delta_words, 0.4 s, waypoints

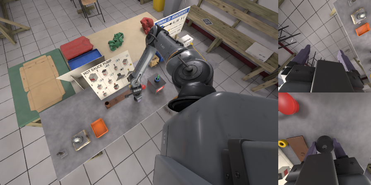R -21 868 333, 0 100 0, 57 0 -82, 54. L -326 433 -362, 0 100 0, 19 0 98, 94. Base. Head -79 66. Camera 1717, 0 91 41, 100 0 0

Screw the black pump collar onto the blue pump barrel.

R right 36 up 66 away 27 close 10 L right 0 B500500500
